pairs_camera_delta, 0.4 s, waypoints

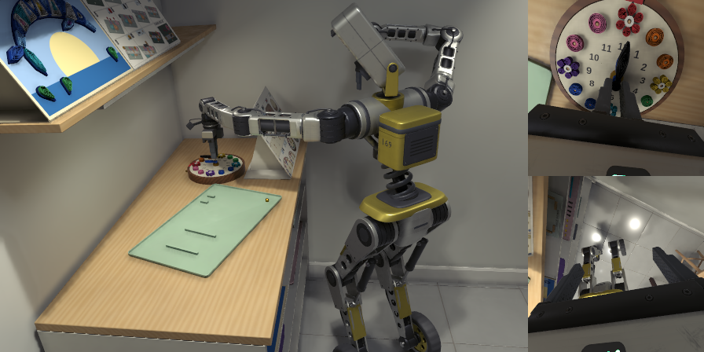R 435 -374 1885, 7 90 44, 89 -25 37, 110. L -204 -89 1912, 7 90 43, 20 -44 88, 14. Base. Camera 823, -7 -90 -44

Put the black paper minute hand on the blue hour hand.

R: position x=+0 y=+0 z=+1 rotation rx=+0.0 ry=+0.0 rz=+0.0 | L: position x=+0 y=+4 z=+3 grip=-14 | base forward=+0 left=+0 turn_left=+0.0
